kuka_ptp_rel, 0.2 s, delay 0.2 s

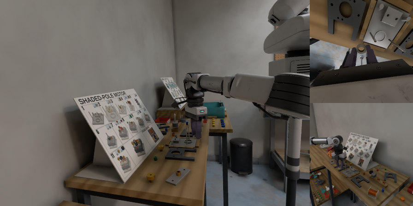R joints -85 101 72 136 70 95 95, 545 79 64, 0 1 -100, 52 -85 0, 29. Torso joints 549. Base. Camera 470 806 304, 32 -94 -13, -95 -31 -7

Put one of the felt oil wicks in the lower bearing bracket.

PTP_REL {A1 3.58, A2 0.02, A3 2.40, A4 -2.18, A5 1.86, A6 -1.01, A7 -0.90}
GRIP(25.4)
